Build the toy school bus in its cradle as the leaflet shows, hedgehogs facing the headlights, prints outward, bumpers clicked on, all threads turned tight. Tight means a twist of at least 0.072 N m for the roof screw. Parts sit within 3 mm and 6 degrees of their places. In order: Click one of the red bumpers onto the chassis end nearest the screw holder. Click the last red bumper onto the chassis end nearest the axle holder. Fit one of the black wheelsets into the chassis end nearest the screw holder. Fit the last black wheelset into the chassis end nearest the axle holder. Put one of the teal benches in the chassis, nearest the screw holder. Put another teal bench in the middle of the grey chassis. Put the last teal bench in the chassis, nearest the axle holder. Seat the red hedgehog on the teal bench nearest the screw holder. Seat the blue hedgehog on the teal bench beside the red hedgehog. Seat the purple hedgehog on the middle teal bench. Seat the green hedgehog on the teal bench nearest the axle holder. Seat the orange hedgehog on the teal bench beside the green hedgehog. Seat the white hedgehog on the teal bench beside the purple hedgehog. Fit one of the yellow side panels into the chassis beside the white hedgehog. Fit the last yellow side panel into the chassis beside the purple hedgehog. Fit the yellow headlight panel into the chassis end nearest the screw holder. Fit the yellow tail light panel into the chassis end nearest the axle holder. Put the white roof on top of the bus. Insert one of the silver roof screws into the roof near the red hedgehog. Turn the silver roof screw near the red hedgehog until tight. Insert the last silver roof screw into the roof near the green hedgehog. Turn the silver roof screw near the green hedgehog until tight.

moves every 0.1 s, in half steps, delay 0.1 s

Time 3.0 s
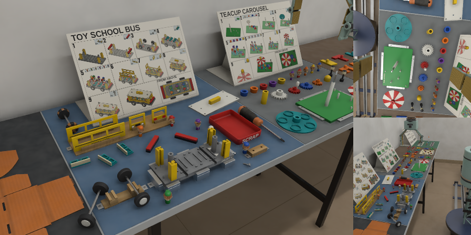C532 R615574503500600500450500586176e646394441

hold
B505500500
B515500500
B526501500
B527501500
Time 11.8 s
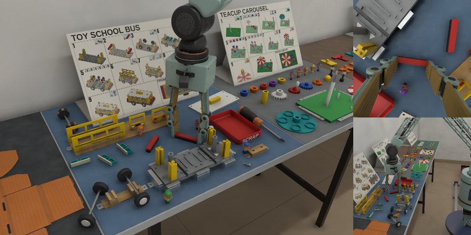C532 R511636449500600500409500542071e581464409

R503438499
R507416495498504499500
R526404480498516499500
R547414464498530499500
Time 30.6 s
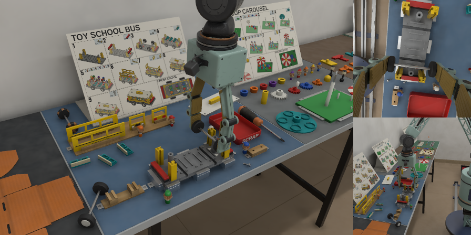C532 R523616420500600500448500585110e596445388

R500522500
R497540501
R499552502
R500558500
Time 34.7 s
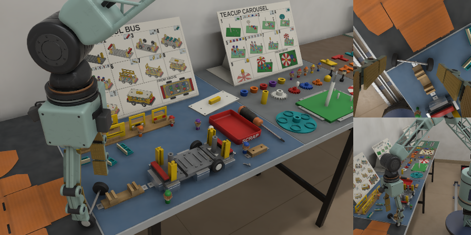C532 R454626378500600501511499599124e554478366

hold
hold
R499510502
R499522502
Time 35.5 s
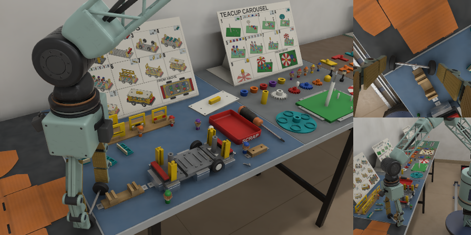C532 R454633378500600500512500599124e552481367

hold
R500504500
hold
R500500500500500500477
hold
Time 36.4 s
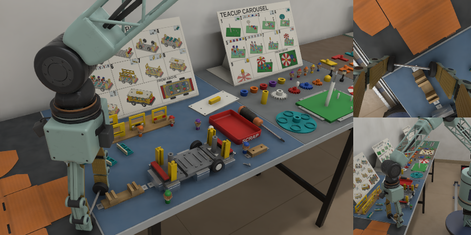C532 R454635378500600500512500599110e551482367

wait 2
R500488500
R500470500
R504440502500498500500
R511418508500496500500
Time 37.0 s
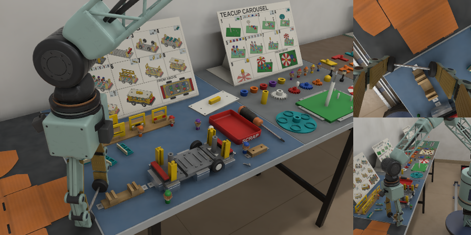C532 R454631378499600500512500599110e552481367

R534408521498488499500
R558420536499478497500
R580446550499468497500
R591474558499464497500
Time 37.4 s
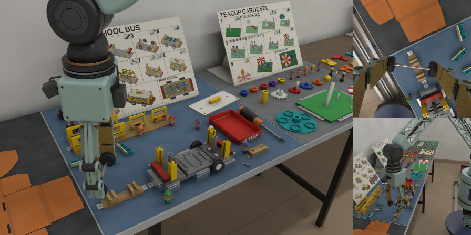C532 R463613383498600500500500600110e562469368

R598494563500462496500
R602498564500462496500
R600500563502462496500
R599500562502462496500
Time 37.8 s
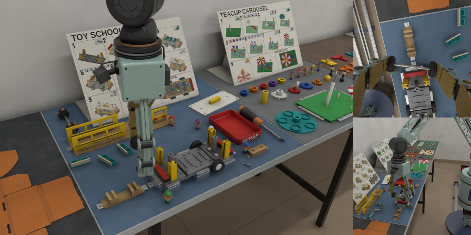C532 R484612396498600499472500596110e576457375

R591504558503464495500
R581508552503468495500
R550516534503480495500
R522524514502492496500
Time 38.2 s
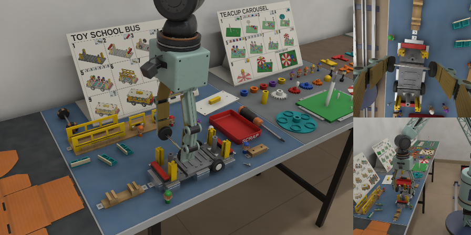C532 R502613407498600499449500586110e587450381

R505520503
hold
hold
hold
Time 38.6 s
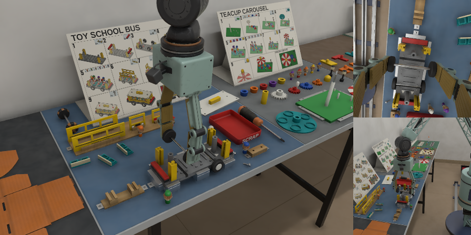C532 R503616408500600500448500585110e586450382

R500512500
R500524500
R498542499
R497552501
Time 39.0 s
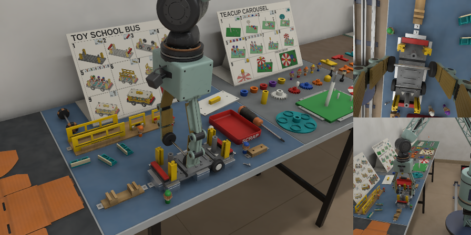C532 R504619408500600500448500585110e585452383

R497556501
R500552500
R500536500
R500526500
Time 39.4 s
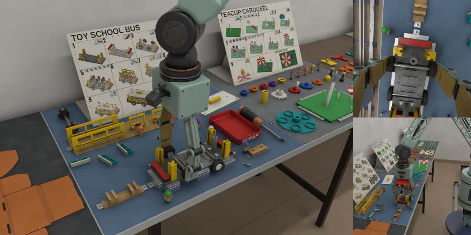C532 R503630408500600500448500585110e578457384

R501514498
R500512500
hold
hold
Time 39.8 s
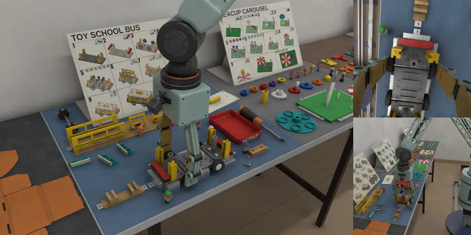C532 R503633408500600500448500585110e576459385

hold
R500502500500502500511
hold
R500502500500500500500
hold
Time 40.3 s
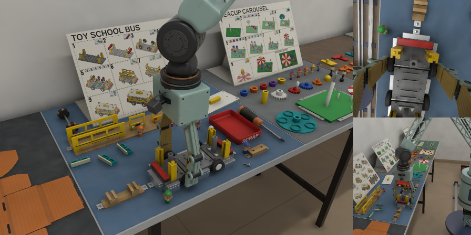C532 R503634408499600500448500586120e576459385

R500498500
R500488500
R500474500
R500448500
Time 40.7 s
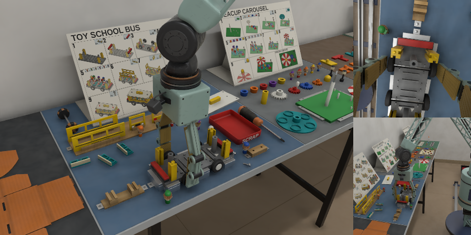C532 R503633408500600500448500585121e577459385

R497426501
R485414503500496500500
R463418510501492498460
R431448515499486497460
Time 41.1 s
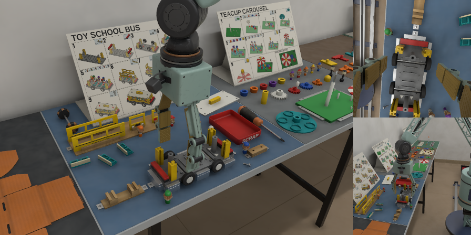C532 R502619409498600500447499585121e584452383

R405480522499480497460
R392504524499476497460
R392504524500476500470
R392502524501476503500
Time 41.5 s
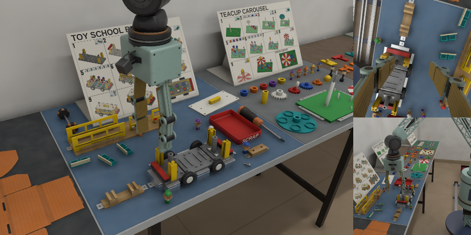C532 R484612413501600500436501577079e576459384

R392506524500478504500
R398516521500480504500
R413528519502482505500
R439544513502486505500
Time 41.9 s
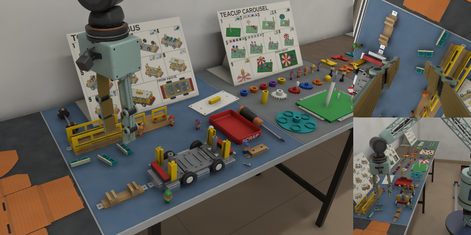C532 R463612418502600499425502566064e562474388

R462554507502492505500
R482550504
R493536501
R498518499
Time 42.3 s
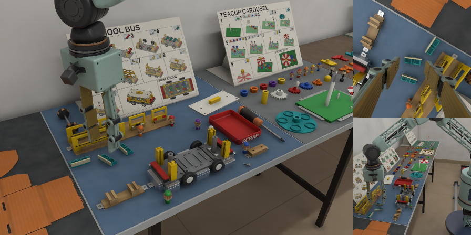C532 R454622420501600499421501561064e554484390

hold
hold
hold
R500512500500498500500
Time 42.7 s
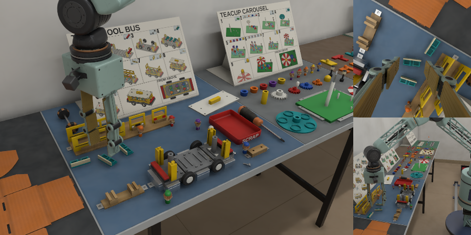C532 R454624420500600500421500561064e554484390

R501524498
R501538498
R500542500
R500538500
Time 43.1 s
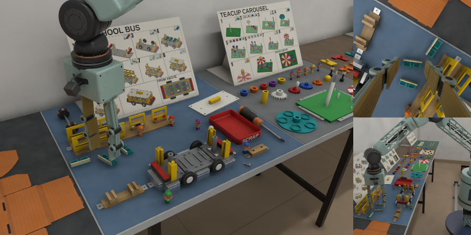C532 R454628419500600500420500560064e553486390

R500528500
hold
R500502500
hold
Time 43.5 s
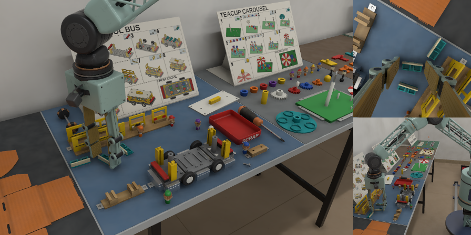C532 R454634419500600500420500560064e551489391

R500500500500500500479
hold
hold
hold
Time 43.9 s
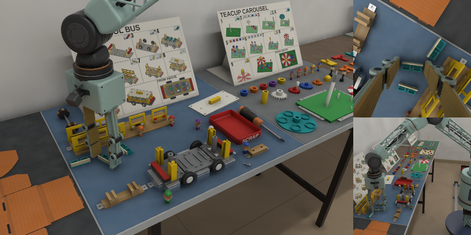C532 R454634419500600500420500560059e551489391

hold
hold
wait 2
R500488500
R500474500
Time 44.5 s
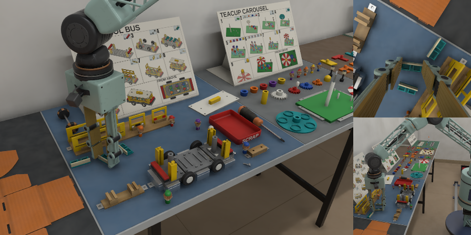C532 R454634419500600500420500560051e551489391

R507446499
R516428500500502500500
R538420500500506500500
R564428500500510500500
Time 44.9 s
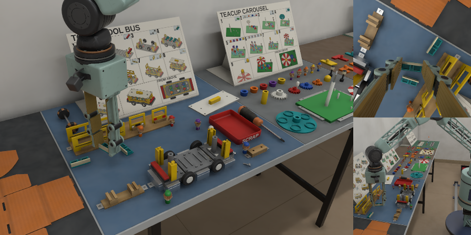C532 R456622419499600500421499561051e555483390

R589452500499514497500
R604474501499516497500
R608494501498518495500
R610498502498518495500
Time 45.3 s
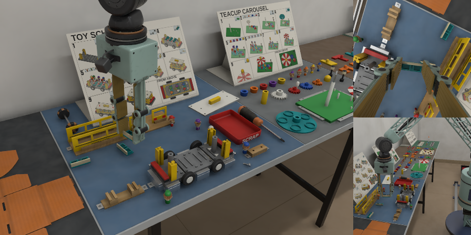C532 R475613419497600501428497569051e569466388

R610500502498516495500
R611500500498516495500
R610500502498518495500
R608500501498518495500
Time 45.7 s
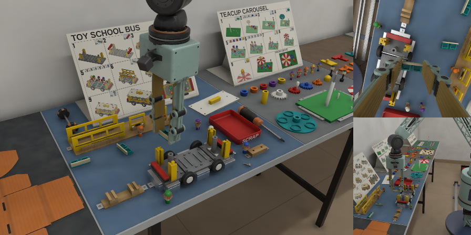C532 R498613419497600500437498578051e583454388

R599500501500516496500
R588500501500512496500
R563500502498508495500
R538500500498506495500
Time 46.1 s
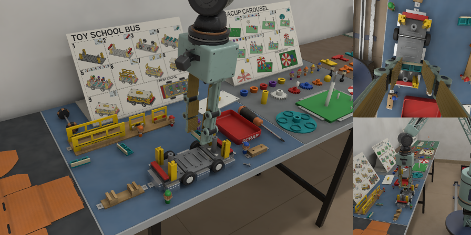C532 R518613420497600500445498584051e596445387

R518502500
hold
R499500502501500498500
hold
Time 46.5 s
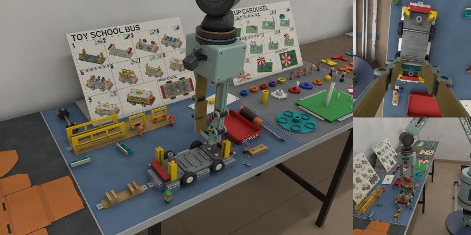C532 R522613420500600500447500585051e598444387

hold
R498514499
R498528499
R497546501
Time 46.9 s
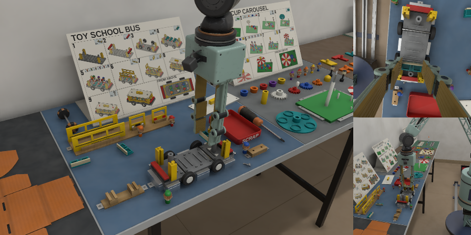C532 R522615420500600500447500585051e597444388

R500552500
R500544500
R500530500
R500518500
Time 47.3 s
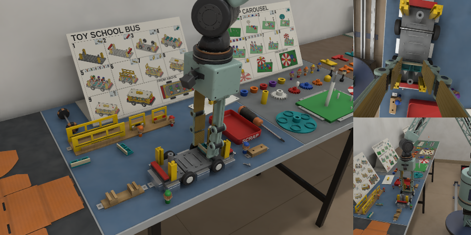C532 R521625420500600500447500585051e591449390

R500516500
hold
hold
R500502500500502500510
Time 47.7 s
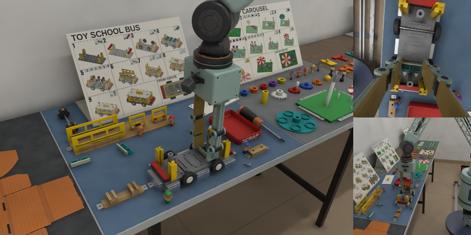C532 R521627420500600500447500585051e590450391

R500502500500502500506
R500502500500500500500
hold
hold
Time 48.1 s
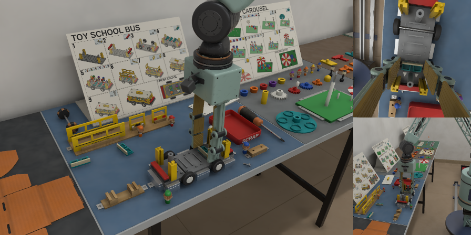C532 R521627420500600500448500585057e589450391

hold
R500498500
R500486500
R496470500500498500500
R479446500500490500500
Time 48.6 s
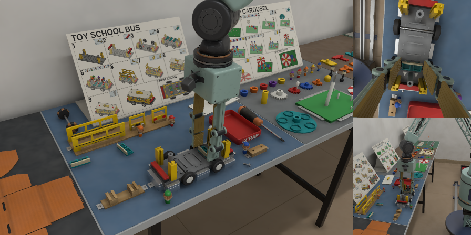C532 R521625420500600500448500585057e590450391

R458434498500478500507
R425446496500462500500
R395472496501446498500
R379494497501440498500
